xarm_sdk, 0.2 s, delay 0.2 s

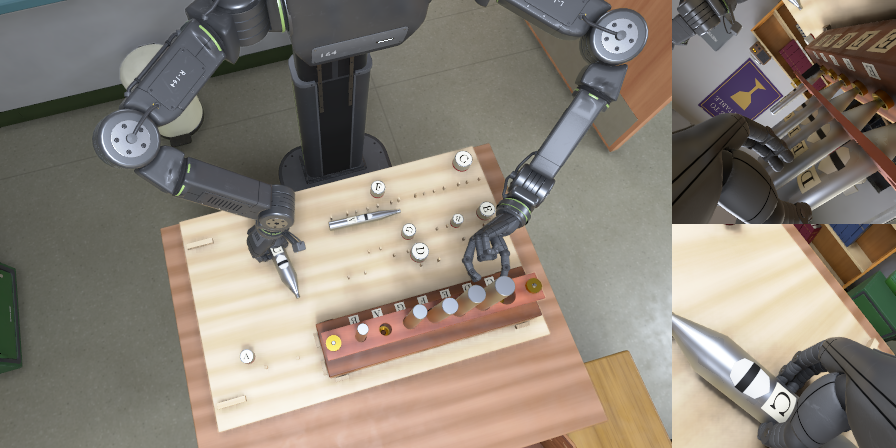R 402 -270 33, -5 32 -95, 15 -93 -32, 31, tips 13 17 104, 20 61 105, 5 61 105, -9 35 47, -18 35 43. L 616 112 209, 96 -26 -4, 26 96 -7, 39, tips 12 -13 104, 20 -65 106, 5 -64 105, -9 -34 56, -18 -33 50. Base. Camera 753 -219 1133, -32 8 -94, 27 96 -1
right.set_servo_cartesian([401.8, -269.9, 33.3, -161.1, -0.1, 9.3])
right.set_gripper_position(330)
right.move_thumb(12.5, 16.8, 104.3)
right.move_index(19.8, 60.6, 105.2)
right.move_middle(5.3, 60.7, 105.0)
right.move_ring(-8.8, 35.1, 46.9)
right.move_little(-18.4, 34.9, 42.7)
left.set_servo_cartesian([616.0, 111.6, 209.3, -120.9, 85.3, -136.1])
left.set_gripper_position(406)
left.move_thumb(12.1, -13.3, 104.3)
left.move_index(19.6, -64.7, 105.7)
left.move_middle(5.2, -64.3, 105.2)
left.move_ring(-8.6, -33.6, 55.7)
left.move_little(-18.3, -33.1, 50.1)
base.move(0.0, 0.0, 0.0)

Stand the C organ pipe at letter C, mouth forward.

right.set_servo_cartesian([402.2, -270.2, 33.4, -161.0, -0.1, 9.3])
right.set_gripper_position(174)
right.move_thumb(13.7, 34.2, 99.8)
right.move_index(18.9, 51.2, 103.3)
right.move_middle(5.0, 51.2, 102.0)
right.move_ring(-9.0, 35.2, 46.8)
right.move_little(-18.1, 34.9, 42.6)
left.set_servo_cartesian([599.3, 122.8, 210.1, -127.7, 70.9, -130.6])
left.set_gripper_position(410)
left.move_thumb(12.2, -13.5, 104.4)
left.move_middle(5.1, -64.3, 105.1)
left.move_ring(-8.7, -33.7, 55.0)
left.move_little(-18.0, -33.1, 50.3)
base.move(0.2, 0.0, 0.0)
